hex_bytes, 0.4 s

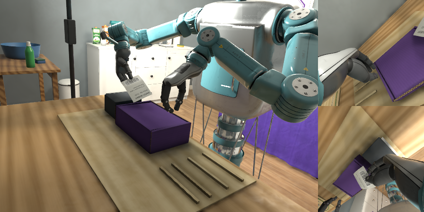R -96 212 888, 53 32 -79, -19 95 26, 0, tips 16 42 124, 23 59 125, 7 52 125. L 61 239 666, 0 100 0, 82 0 58, 13, tips 15 -33 125, 21 -60 125, 4 -60 125. Base. Camera 383, 3 34 94, 100 -8 0

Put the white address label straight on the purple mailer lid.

7FE7F48808088077A1FF18008008008008008007FD7E67F8800800800800800800DE5800800800800800800800800800800800800
